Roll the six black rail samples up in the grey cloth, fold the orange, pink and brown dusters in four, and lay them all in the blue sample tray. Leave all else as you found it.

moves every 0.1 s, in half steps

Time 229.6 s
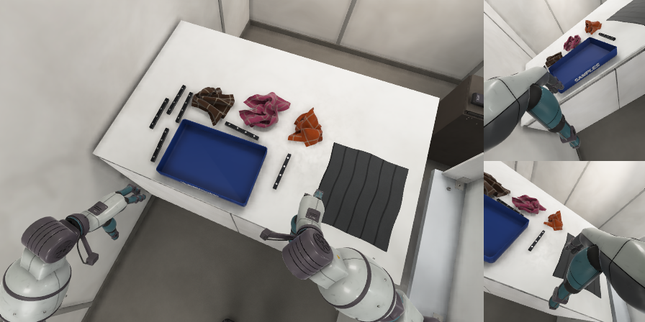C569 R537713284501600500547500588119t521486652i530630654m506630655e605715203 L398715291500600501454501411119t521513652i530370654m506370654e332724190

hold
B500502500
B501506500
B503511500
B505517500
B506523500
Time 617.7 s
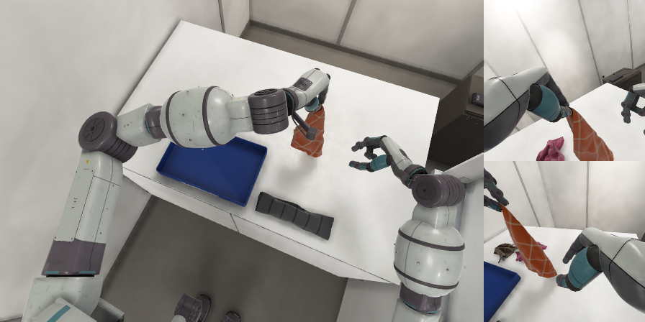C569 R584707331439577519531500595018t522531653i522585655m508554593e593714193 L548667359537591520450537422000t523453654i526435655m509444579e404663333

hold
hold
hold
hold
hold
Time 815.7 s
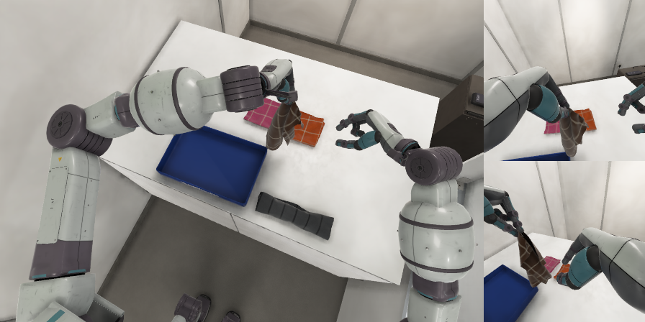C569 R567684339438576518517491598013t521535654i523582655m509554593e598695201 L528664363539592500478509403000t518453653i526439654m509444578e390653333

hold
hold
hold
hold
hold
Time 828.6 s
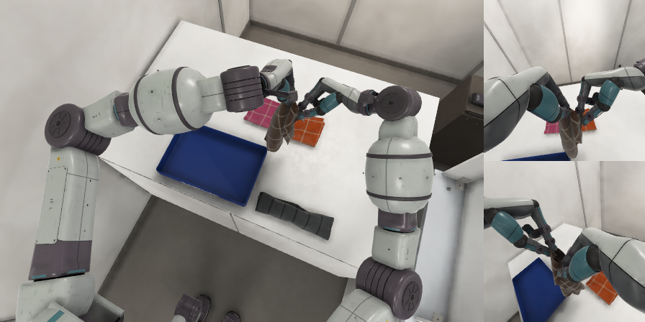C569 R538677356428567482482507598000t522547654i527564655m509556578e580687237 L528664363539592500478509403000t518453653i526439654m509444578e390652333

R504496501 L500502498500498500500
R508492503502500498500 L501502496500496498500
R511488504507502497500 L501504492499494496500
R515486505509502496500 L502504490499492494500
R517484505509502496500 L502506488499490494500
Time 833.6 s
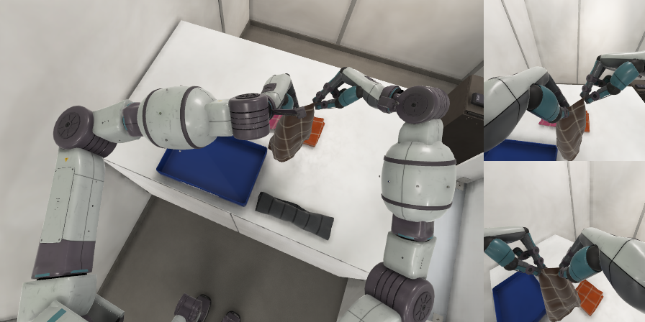C569 R550668358433574499489491599000t521548654i527564655m509556578e584684234 L530667356547588507497509400000t518454653i526439654m509444578e393655333

hold
hold
Lt504488496i501510496
Lt504490497i501508497
Lt504490498i501506498
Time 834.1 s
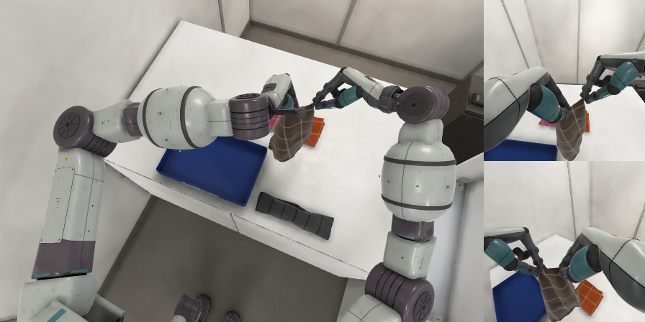C569 R550668358433574499489491599000t521548654i527564655m509556578e584684234 L530667356547588507497509400000t518455654i526440654m509444578e393655333

Lt504490498m500501501
Lt504491498i501504499m500501503
Lm500501504
Lt504493498
Li500504499m500500503
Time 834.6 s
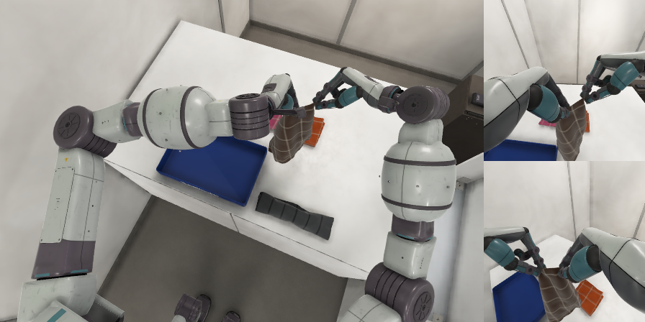C569 R550668358433574499489491599000t521548654i527564655m509556578e584684234 L530667356547588507497509400000t518455654i526439654m509445582e393655333

Lm500500503
hold
Lt504494499
R504500501 Lm500500501
R508500501
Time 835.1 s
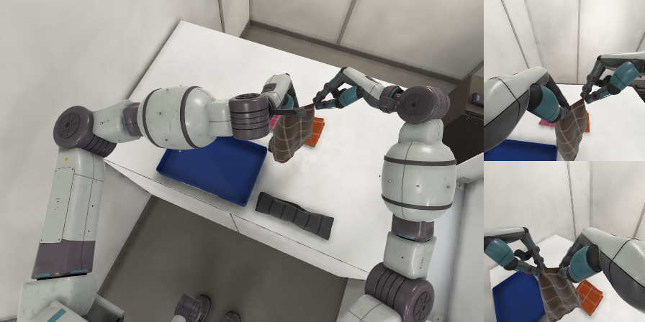C569 R550668358433574499489491599000t521548654i527564655m509556578e584684234 L530667356547588507497509400000t518454654i525438654m509445585e393655333

R512500502500500498500
R514500503i501485494 Lm500500501
R516500503500502498500
R516500503500502498500e505488497
R518500501501502496500
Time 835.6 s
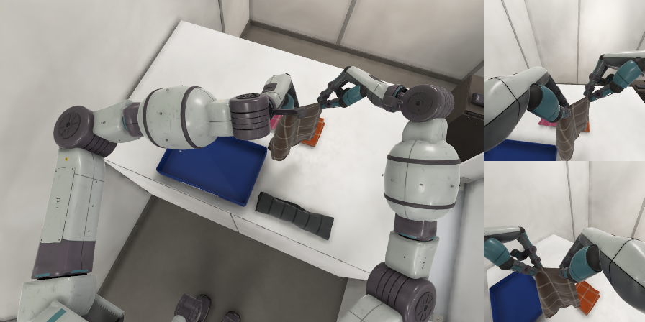C569 R553668359434575500490491599000t519548654i525564655m509556578e584683234 L530667356547588507497509400000t522454654i525436655m509445586e393655333

R520500502
R520502502499502496500
R522500504
R524498504501502496500
R526500503 Li501507498
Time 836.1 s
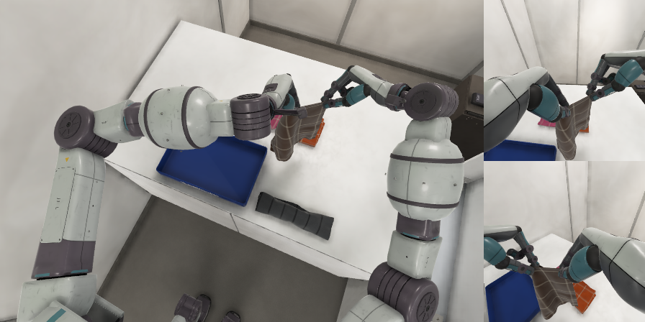C569 R556668360436577500490491599000t521546654i525563654m509556578e584681234 L531667356548588507497510400000t521453654i525434655m509445586e393655333

R528498501501502496500
R530498502501502496500t501517494
R528498503501502496500i502487495
R526500503
hold
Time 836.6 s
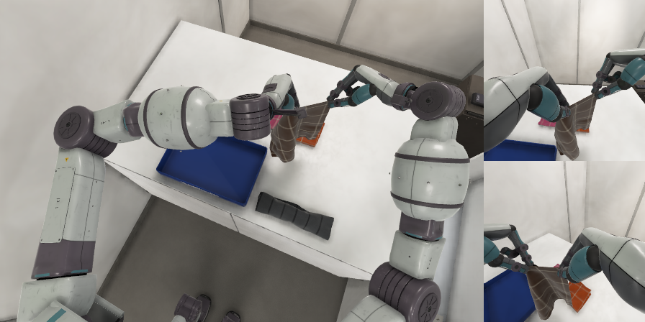C569 R560668360438578501491491599000t524546654i525562654m509556578e585680233 L531667356548588507497510400000t522453654i525435655m509445586e393655333

R508498501
hold
hold
hold
hold
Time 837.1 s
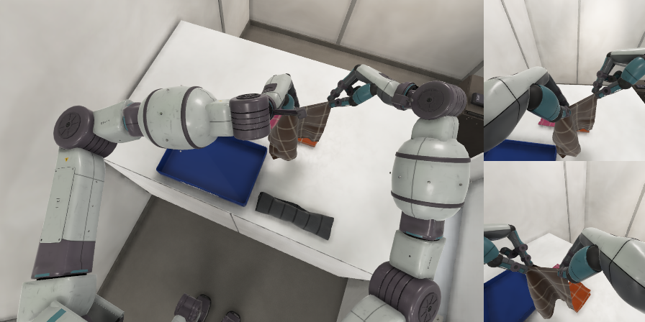C569 R560668360438578501491491599000t523546654i525562654m509556578e585680234 L531667356547588507497510400000t523454654i525436655m509445586e393655333

hold
hold
hold
hold
hold
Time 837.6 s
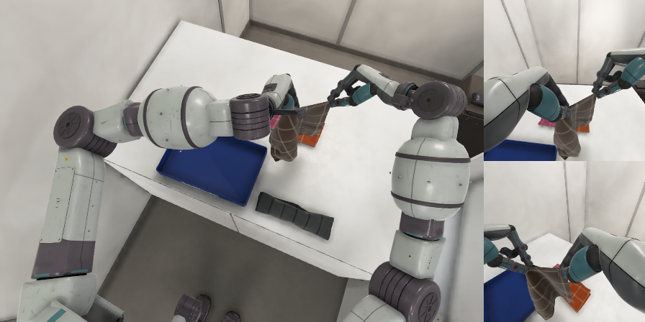C569 R560668360438578501491491599000t521547654i525563655m509556578e585680234 L531667356547588507497510400000t523454654i525436655m509445586e393655333

hold
hold
hold
hold
hold
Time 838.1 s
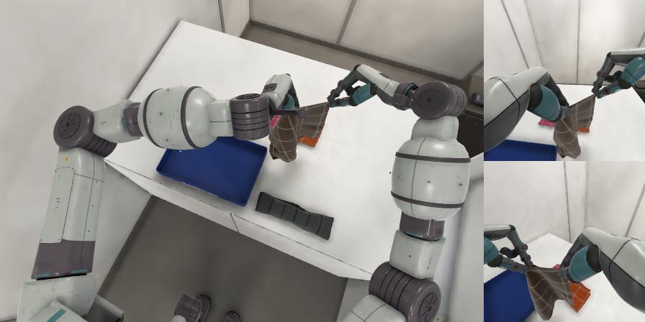C569 R560668360438578501491491599000t521547654i525563655m509556578e585680234 L531667356547588507497510400000t523454654i525436655m509445586e393655333

hold
hold
hold
hold
hold
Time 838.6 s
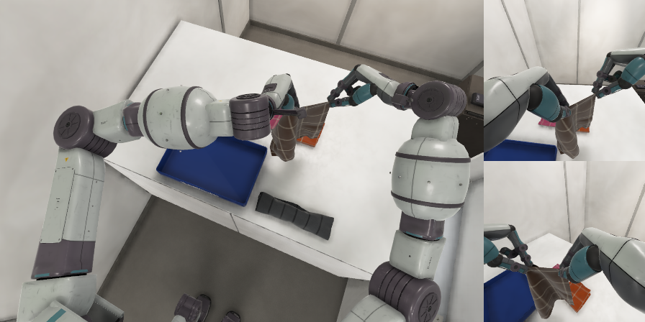C569 R560668360438578501491491599000t521547654i525563655m509556578e585680234 L531667356547588507497510400000t523454654i525436655m509445586e393655333

hold
hold
hold
hold
hold
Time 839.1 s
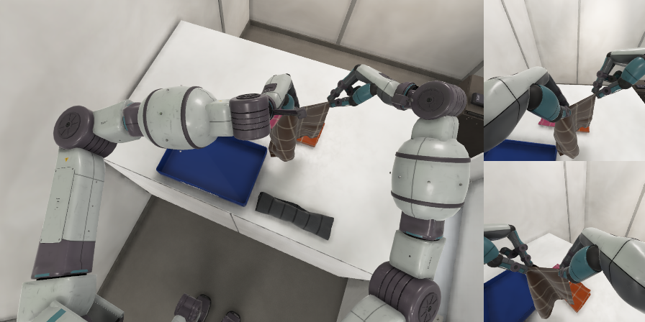C569 R560668360438578501491491599000t521547654i525563655m509556578e585680234 L531667356547588507497510400000t523454654i525436655m509445586e393655333

hold
hold
hold
hold
hold
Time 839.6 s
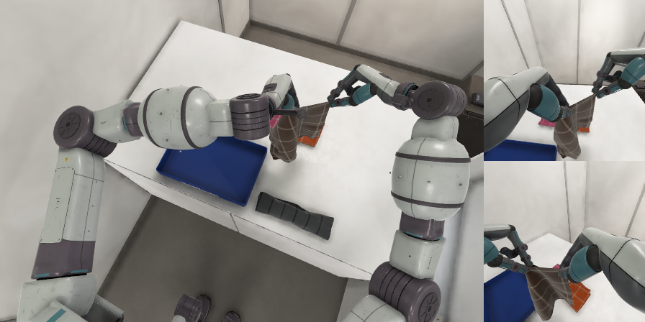C569 R560668360438578501491491599000t521547654i525563655m509556578e585680234 L531667356547588507497510400000t523454654i525436655m509445586e393655333

hold
hold
hold
hold
hold
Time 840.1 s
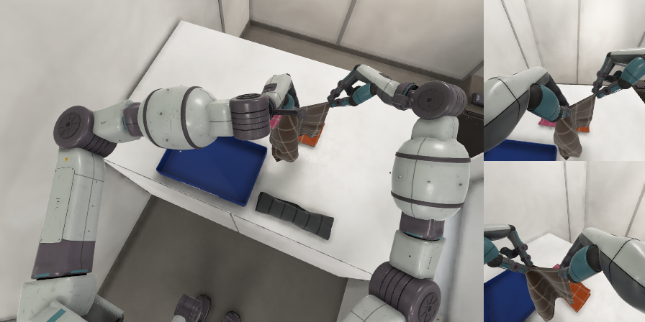C569 R560668360438578501491491599000t521547654i525563655m509556578e585680234 L531667356547588507497510400000t523454654i525436655m509445586e393655333

hold
hold
hold
hold
hold
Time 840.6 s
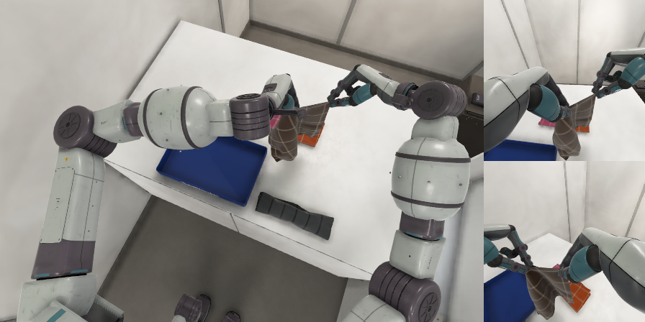C569 R560668360438578501491491599000t521547654i525563655m509556578e585680234 L531667356547588507497510400000t523454654i525436655m509445586e393655333

hold
hold
hold
hold
hold
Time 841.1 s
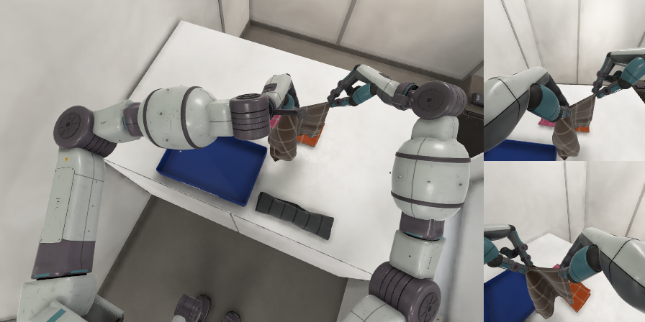C569 R560668360438578501491491599000t521547654i525563655m509556578e585680234 L531667356547588507497510400000t523454654i525436655m509445586e393655333

hold
hold
hold
hold
hold
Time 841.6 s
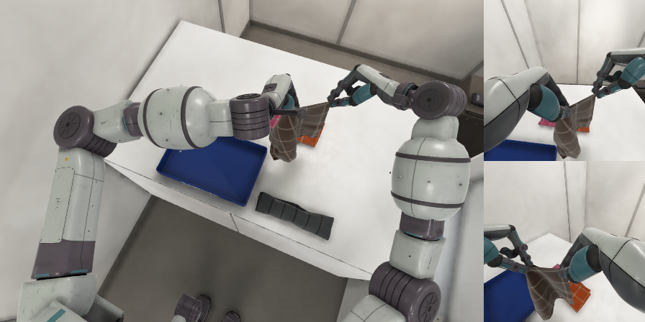C569 R560668360438578501491491599000t521547654i525563655m509556578e585680234 L531667356547588507497510400000t523454654i525436655m509445586e393655333

hold
hold
hold
hold
hold
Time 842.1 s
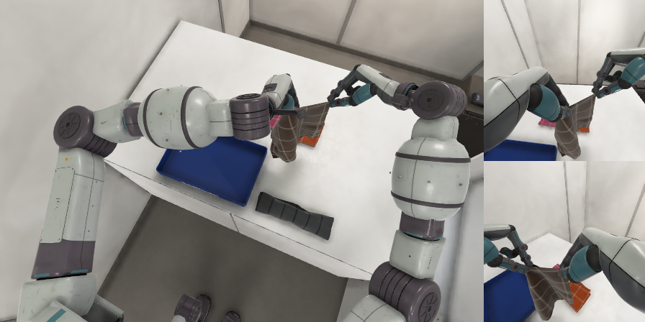C569 R560668360438578501491491599000t521547654i525563655m509556578e585680234 L531667356547588507497510400000t523454654i525436655m509445586e393655333

hold
hold
hold
hold
hold
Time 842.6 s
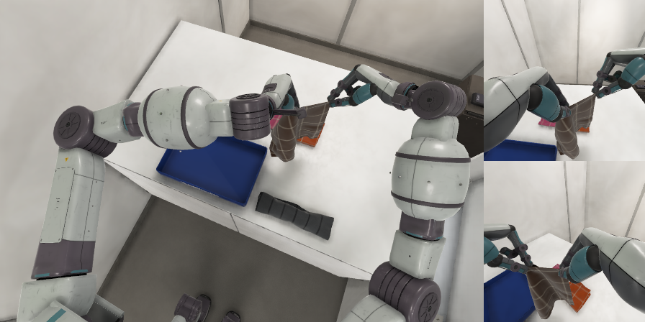C569 R560668360438578501491491599000t521547654i525563655m509556578e585680234 L531667356547588507497510400000t523454654i525436655m509445586e393655333

hold
hold
hold
Lm500501501
Lt499495498i501506498
Lm500500502
